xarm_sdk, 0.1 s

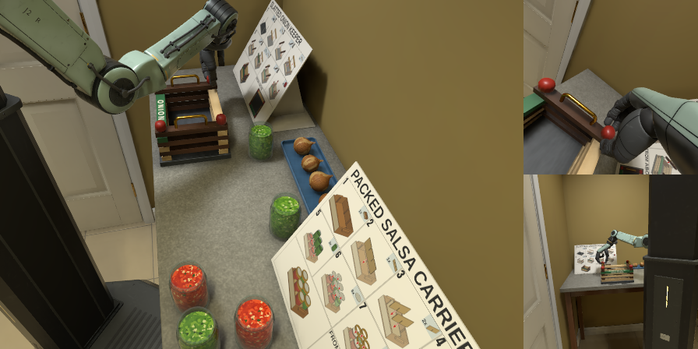R 115 606 135, 1 1 -100, -63 78 0, 26, tips 20 34 148, 31 79 149, 8 79 150, -14 49 78. Base. Camera 674 -303 711, -28 68 -68, 91 40 2
arm.set_servo_cartesian([114.6, 605.7, 135.4, 179.9, 0.6, -141.0])
arm.set_gripper_position(194)
arm.move_thumb(19.5, 33.8, 148.1)
arm.move_index(30.5, 78.9, 149.4)
arm.move_middle(8.1, 79.4, 149.5)
arm.move_ring(-13.6, 48.6, 78.2)
base.move(0.0, 0.0, 0.0)

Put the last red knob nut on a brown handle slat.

arm.set_servo_cartesian([114.2, 606.1, 135.5, 179.7, 0.4, -122.8])
arm.set_gripper_position(209)
arm.move_thumb(19.1, 32.3, 148.6)
arm.move_index(30.9, 80.1, 149.4)
arm.move_middle(8.1, 80.2, 149.6)
arm.move_ring(-13.6, 48.6, 79.4)
base.move(0.1, 0.0, 0.0)
